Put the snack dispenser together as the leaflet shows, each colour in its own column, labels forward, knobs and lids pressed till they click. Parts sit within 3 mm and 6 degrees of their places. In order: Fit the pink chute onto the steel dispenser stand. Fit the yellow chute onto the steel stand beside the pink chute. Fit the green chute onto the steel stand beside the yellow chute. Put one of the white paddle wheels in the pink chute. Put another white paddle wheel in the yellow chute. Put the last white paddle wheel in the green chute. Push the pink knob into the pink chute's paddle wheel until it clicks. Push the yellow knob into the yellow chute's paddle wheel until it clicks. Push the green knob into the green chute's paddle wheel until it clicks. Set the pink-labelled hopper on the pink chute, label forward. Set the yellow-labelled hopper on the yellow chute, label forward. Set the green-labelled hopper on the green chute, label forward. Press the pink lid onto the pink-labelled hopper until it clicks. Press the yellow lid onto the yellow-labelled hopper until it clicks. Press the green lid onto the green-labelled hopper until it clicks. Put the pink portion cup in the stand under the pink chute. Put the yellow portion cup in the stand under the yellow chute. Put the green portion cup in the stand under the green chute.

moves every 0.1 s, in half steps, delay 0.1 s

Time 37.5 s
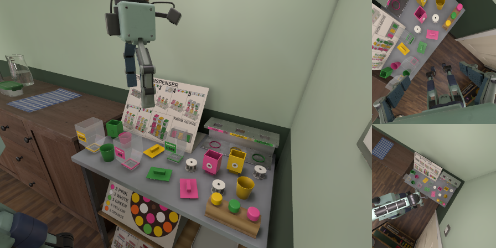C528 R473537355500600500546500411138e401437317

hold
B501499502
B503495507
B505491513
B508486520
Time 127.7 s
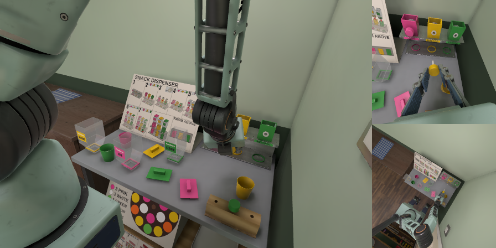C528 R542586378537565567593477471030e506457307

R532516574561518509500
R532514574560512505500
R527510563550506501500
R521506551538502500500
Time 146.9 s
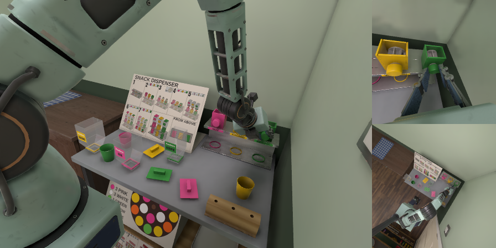C528 R578587401563560549578451461033e502468338

hold
R500498500
hold
hold
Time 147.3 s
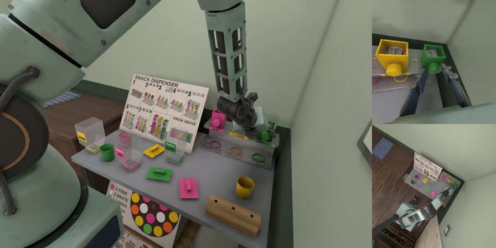C528 R578586401563560549578451461046e502468338

hold
R486494478498500502530
R470490459498500504500
R459484451497504512500
R450486460492506521500
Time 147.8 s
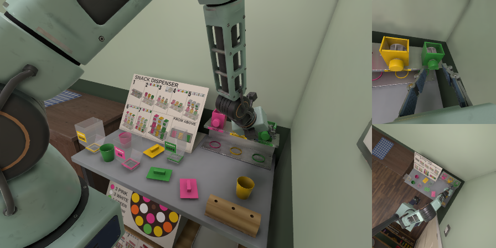C528 R572585394561564548580454461070e500462334

R433486470489508529500
R414486478488510533500
R401486485488512533500
R392488492487510531500
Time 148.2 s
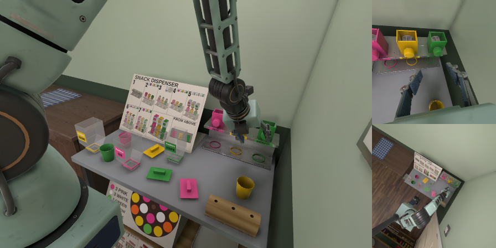C528 R558582388549578539585467459076e487452331

R388490498489510529500
R387490504489508527500
R385490503489508525500
R387490506491508523500
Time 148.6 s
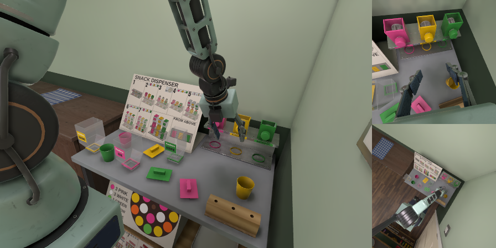C528 R534580387535589530588481456076e468446333

R387490506492506519500
R387490506494506519500
R387490506494504517500
R389490504494504515500
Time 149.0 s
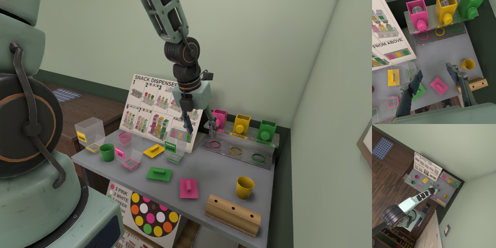C528 R510577388523594523587491452076e454442332

R387490506494504513500
R387490506495504511500
R389490504497502510500
R389490504497502508500
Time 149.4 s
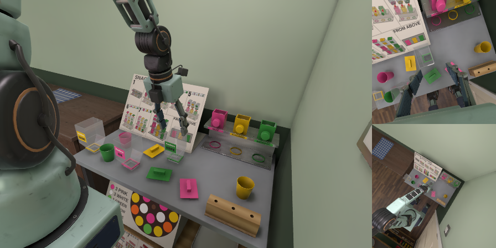C528 R485575388515597519586496450076e444440326

R391494504497502508500
R389500506497502508500
R399510507
R411520504499500506500
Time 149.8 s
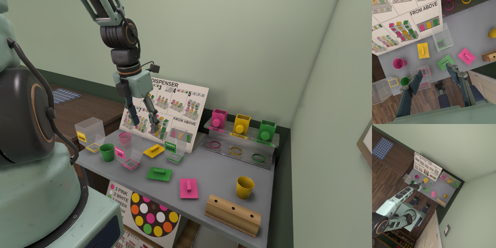C528 R462574389512598517586499449076e436439323

R437528503499500506500
R468530502
R488520503
R498506500500500502500
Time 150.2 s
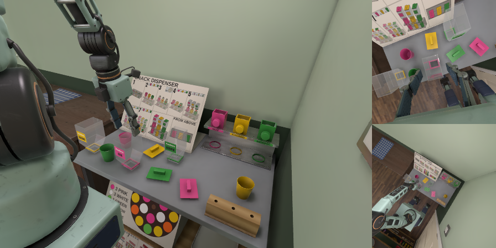C528 R450580389510598516586500448076e432442327

R500500500500500502500
hold
R500502502
R500512502
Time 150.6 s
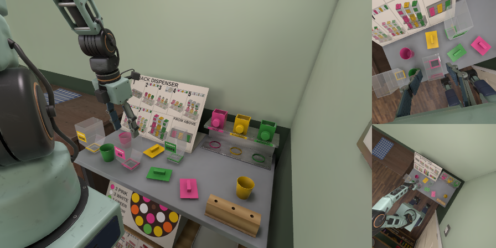C528 R450581389509598516586501448076e432442327

R500528504498500502500
R502546504
R501554506
R502542504
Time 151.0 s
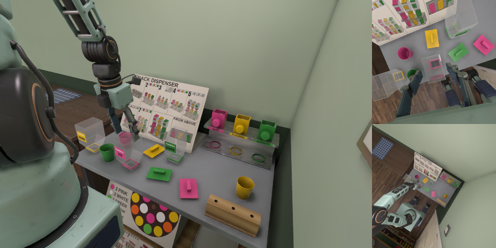C528 R450588390508599515586501448076e432446336

R500524502
hold
hold
R500500500
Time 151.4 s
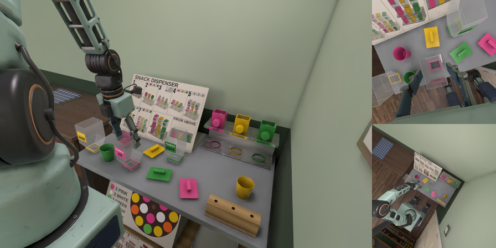C528 R450593390508599515586501448076e432447339

hold
R500500500500500500460
R500500500500500500460
R500500500500500500460
R500500500500500500460
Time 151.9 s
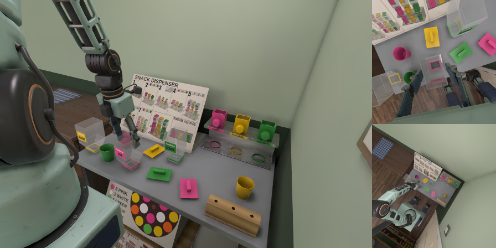C528 R450593390508599515586501448060e433447339

R500500500500500500490
R500500500500500500490
R500496500500500500490
R500476500
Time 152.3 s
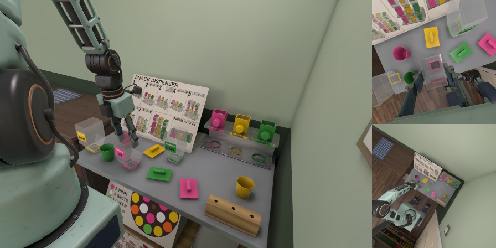C528 R450592390508599515586501448057e433447339

R502452500
R510426505
R521410510
R536406518500498500500
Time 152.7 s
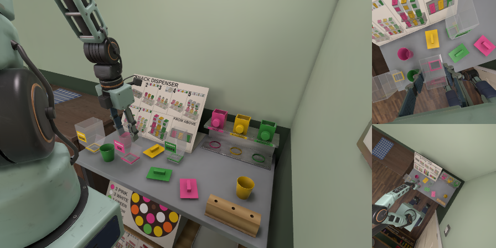C528 R451580391508598515586501448057e434441327

R552412524
R567422530500498500500
R579428535
R586438540500498500500
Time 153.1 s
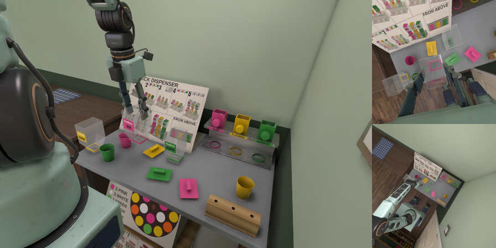C528 R463562397507599516587502450057e441438320

R588446540e507508527
R590452540500498498500e506510535
R590452542
R590452540500498498500
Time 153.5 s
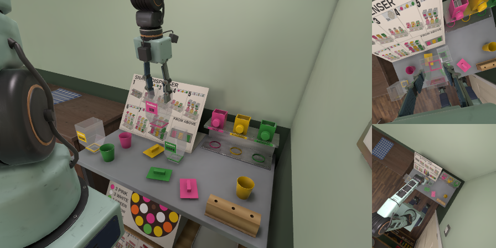C528 R482550405506599515587502451057e444440327

R592452540
R592452542502498498500
R590452542502498498500
R590452540
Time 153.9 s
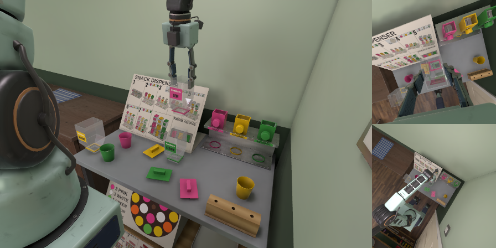C528 R502540415506599516588502453057e450445337

R590452540502498498500
R592456542
R592464542502498498500
R594488545500496500500
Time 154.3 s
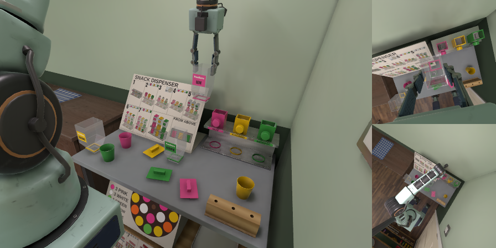C528 R521529424506599516589502454057e461454349

R592514542
R569550532502498498500e548556539
R540572519e521536526
R517566508502498498500e504518515
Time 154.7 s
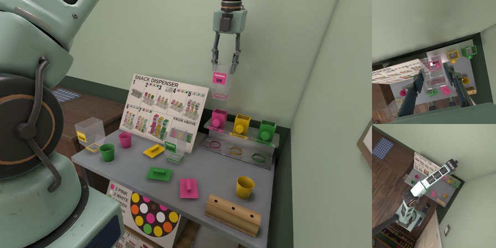C528 R538536431505599516590502456057e473466359

R506546503e499508508
R502524500
hold
hold
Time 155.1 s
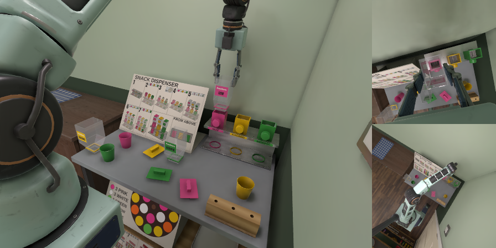C528 R540544432506598516590502456057e473467360

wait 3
R498502500
R498504502
R498506502
R500508500
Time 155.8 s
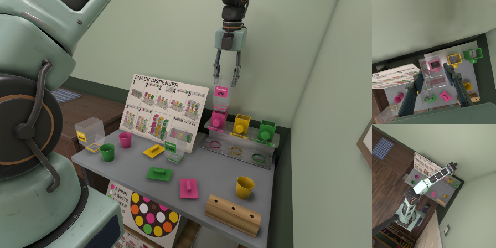C528 R539545432506598516590502456057e473468360

R500508500
R500508500
R498508500
R500510500
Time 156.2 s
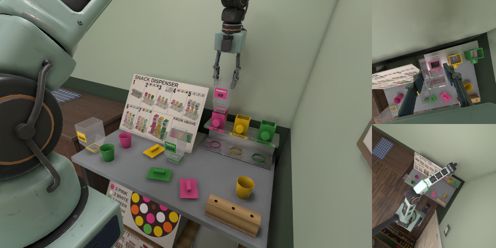C528 R539547432506599516590502456057e473468360

R500508500
R500508500
R500508500
R500510500
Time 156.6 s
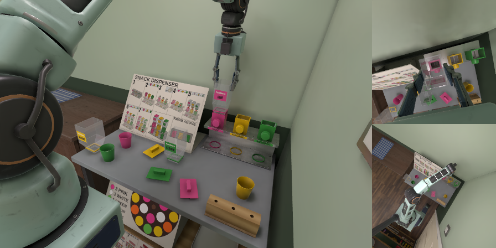C528 R539549432506598516590502456057e473468361

R500510500
R500508500
R500506500
hold
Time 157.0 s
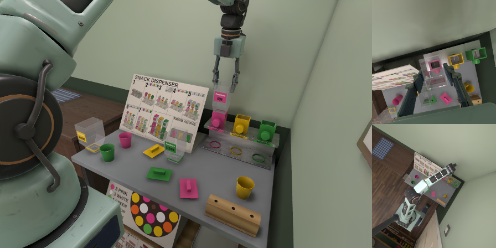C528 R539550432506598516590502456057e473468361

R500506500500502500500
hold
R500506500500500500500
hold
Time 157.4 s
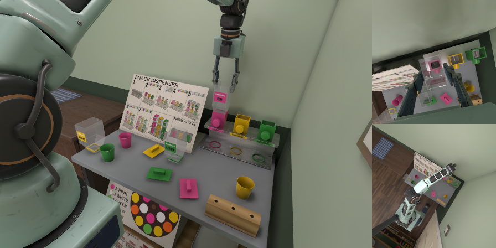C528 R539550432506598517590502456057e473468361

R500500500
hold
hold
hold
R500500500500500500515
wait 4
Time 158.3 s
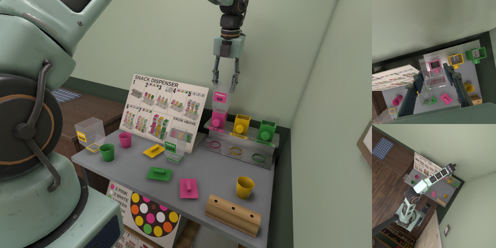C528 R539550432506598517590502456057e473468361

hold
hold
hold
hold
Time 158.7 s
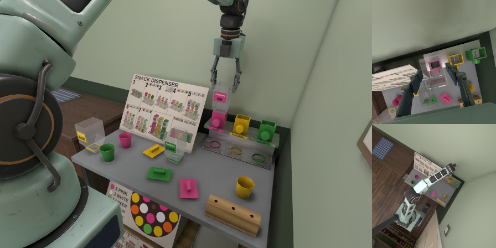C528 R539550432506598516590502456072e473468361

hold
R500480498500500500504
R496456498
R482430496502500500500
R462424494502500500500
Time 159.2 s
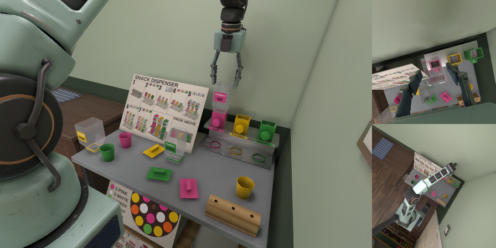C528 R538542432506598517590502456076e471465358

R433438489502502498500
R407466486502502498500
R393492486504500498500
R391510484
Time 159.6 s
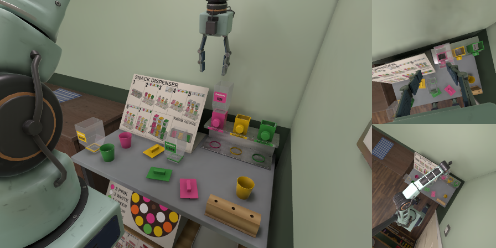C528 R517534428508598520589502455076e458453349

R393520484502502498500
R393526486e442470457
R393528484502500500500e448476460
R395528484502500500500
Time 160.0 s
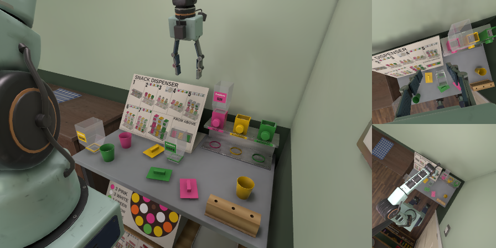C528 R496539425509597522589502455076e445446339

R393528484502500500500
R393530486502500498500
R393530486502500498500
R393528486502502500500
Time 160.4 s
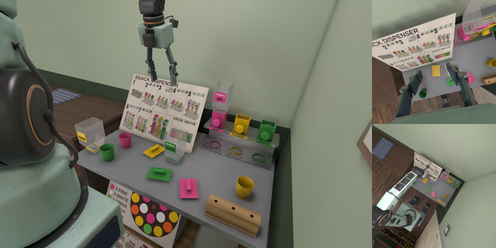C528 R473545422511596524589501454076e438442330

R393528484502502500500
R393530484502500500500
R393530486502500500500
R393530486502500498500
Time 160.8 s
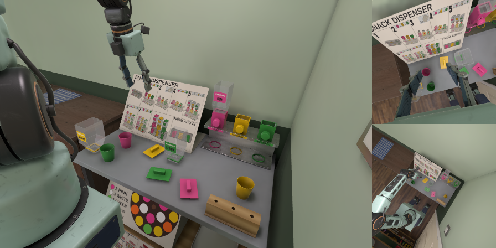C528 R450551418512596526588502453076e431441325

R391530484502500498500
R393530484504500500500
R397534487504500500500
R399540487e442518500
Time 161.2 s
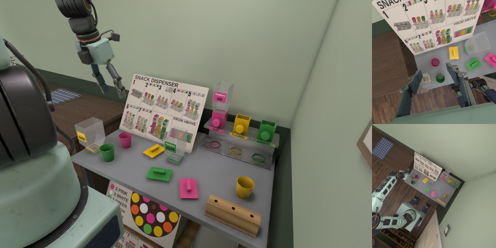C528 R427558415513595528588502453076e422442323

R401548487502500500500
R407556488504500498500
R424566492
R442572496502500500500
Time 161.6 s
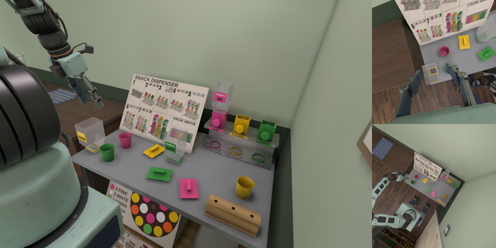C528 R408570412515594530588501453076e407449324

R468562498502500500500
R488544501
R498524500
hold
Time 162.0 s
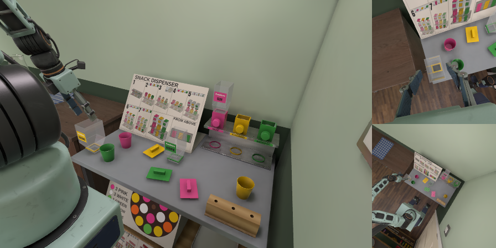C528 R403581412515594531588501452076e401454328

hold
hold
hold
hold
R500514500
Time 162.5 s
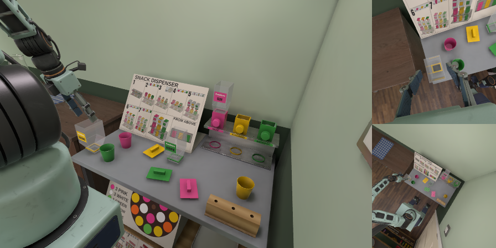C528 R403581412515594531588502453076e401454328

R500530502
R501546506
R503554506500500498500
R504544504
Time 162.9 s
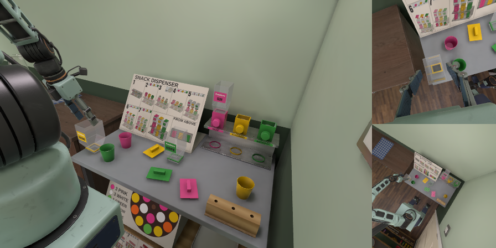C528 R404588412515594530588501452076e398459333

R502524502
R500508502
hold
hold
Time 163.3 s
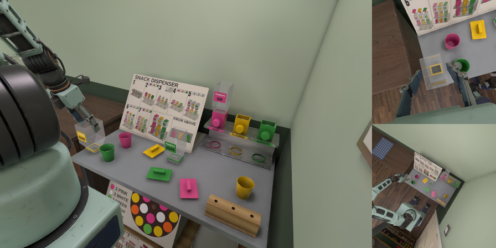C528 R404593413515594531588501452076e397461335

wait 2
R500500500500500500460
R500500500500500500460
R500500500500500500460
R500500500500500500460
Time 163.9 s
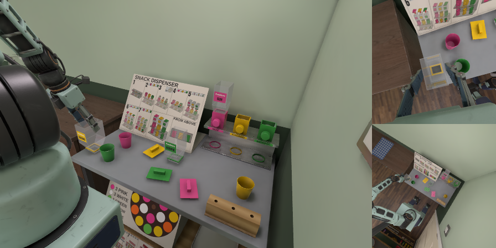C528 R404593413515594531588501453058e397461335

R500500500500500500460
R500500500500500500490
R500496500500500500490
R500476500500500500490
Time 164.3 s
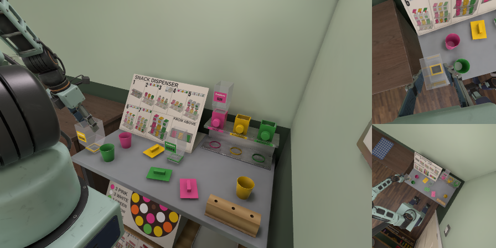C528 R404593413515594531588501452057e397461334

R502448500
R510418499498500502500
R524398501
R544392501496500500500
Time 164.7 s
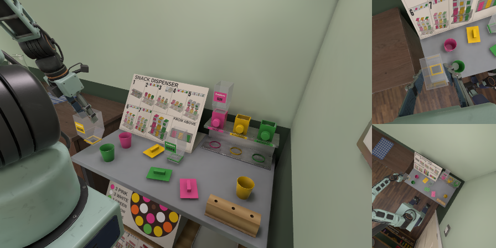C528 R406577413515594530588501453057e405452328

R560398501496500500500
R578410505496500502500
R592420504496500502500
R602432503496500500500
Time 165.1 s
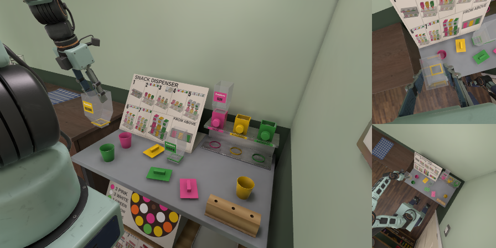C528 R422556414513595527588501453057e421442321

R606442504496500500500
R610450504496500500500
R616454505496500500500
R614454503
